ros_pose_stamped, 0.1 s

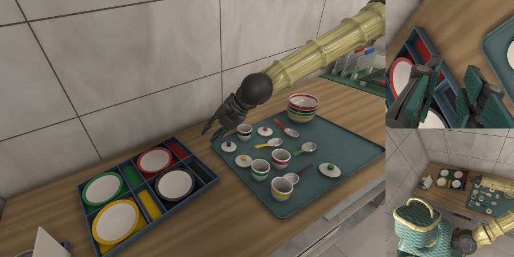R 739 -196 116, 55 28 -79, -70 -36 -62, 28. Base. Camera 299 162 559, 68 -43 -59, -60 -79 -11
pose: {position: {x: 0.7390, y: -0.1961, z: 0.1160}, orientation: {x: -0.808, y: 0.492, z: -0.169, w: 0.278}}
gripper: {position: 0.0283}
base: {forward: 0.0000, left: 0.0000, turn_left: 0.000}

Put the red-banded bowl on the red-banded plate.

pose: {position: {x: 0.7203, y: -0.2457, z: 0.1281}, orientation: {x: -0.781, y: 0.551, z: -0.171, w: 0.241}}
